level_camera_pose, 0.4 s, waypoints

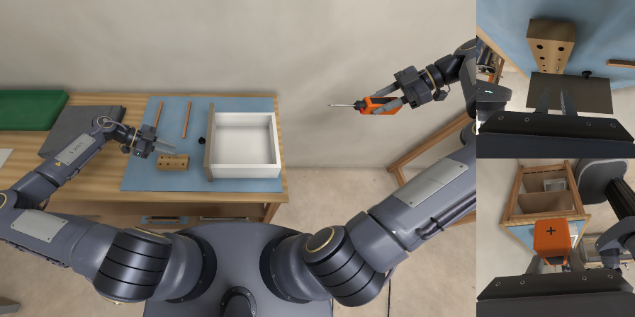R 428 466 464, -69 72 0, -1 0 -100, 42. L -250 646 411, 82 57 -1, 1 0 100, 21. Base. Head 0 60. Camera 746, 0 87 50, 100 0 0
R607616366431572500499500400042 L438661353582557499501500600021 B500500500 E500500

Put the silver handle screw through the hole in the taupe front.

R607616366431572500499500400032 L438672353582558499501500600021
